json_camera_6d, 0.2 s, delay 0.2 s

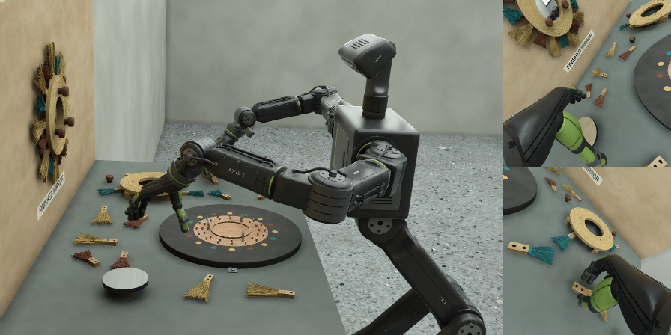R -127 22 2182, -6 95 31, -94 5 -34, 27, tips 15 25 125, 24 67 126, 6 66 126, -10 40 66, -21 39 59. L -211 127 1468, -8 94 32, 88 22 -43, 96, tips 15 19 119, 21 -109 121, 4 -111 122, -13 -113 118, -28 -110 98. Base. Camera 1580, 6 -95 -31
{"right": {"position": [-0.127, 0.022, 2.182], "rotation": [0.341, 0.308, -0.888, -0.938, 0.050, -0.342], "gripper": 0.027, "thumb": [0.015, 0.025, 0.125], "index": [0.024, 0.067, 0.126], "middle": [0.006, 0.066, 0.126], "ring": [-0.010, 0.040, 0.066], "little": [-0.021, 0.039, 0.059]}, "left": {"position": [-0.211, 0.127, 1.468], "rotation": [0.476, -0.251, 0.843, 0.876, 0.221, -0.429], "gripper": 0.096, "thumb": [0.015, 0.019, 0.119], "index": [0.021, -0.109, 0.121], "middle": [0.004, -0.111, 0.122], "ring": [-0.013, -0.113, 0.118], "little": [-0.028, -0.110, 0.098]}, "base": [0.000, 0.000, 0.000]}

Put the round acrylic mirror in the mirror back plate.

{"right": {"position": [-0.127, 0.026, 2.183], "rotation": [0.340, 0.308, -0.889, -0.938, 0.050, -0.342], "gripper": 0.018, "thumb": [0.015, 0.029, 0.125], "index": [0.024, 0.064, 0.126], "middle": [0.006, 0.064, 0.126], "ring": [-0.010, 0.040, 0.065], "little": [-0.021, 0.039, 0.059]}, "left": {"position": [-0.276, 0.202, 1.436], "rotation": [0.652, -0.201, 0.731, 0.753, 0.285, -0.593], "gripper": 0.096, "thumb": [0.015, 0.018, 0.120], "index": [0.021, -0.112, 0.121], "middle": [0.004, -0.112, 0.122], "ring": [-0.013, -0.113, 0.118], "little": [-0.028, -0.110, 0.099]}, "base": [0.000, 0.000, 0.000]}
